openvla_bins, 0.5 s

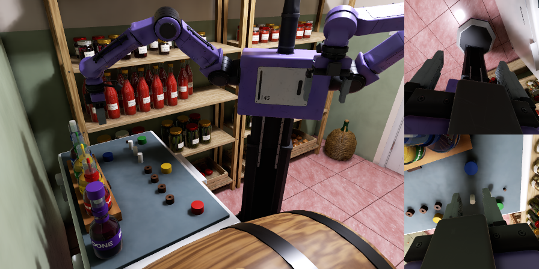R -415 -63 1101, 0 88 47, -44 -42 79, 38. L 374 -115 819, 0 88 47, -98 -8 16, 94. Base. Camera 1522, 0 -88 -47

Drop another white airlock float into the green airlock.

168 160 200 127 138 135 103 128 128 128 128 128 128 255 128 128 128
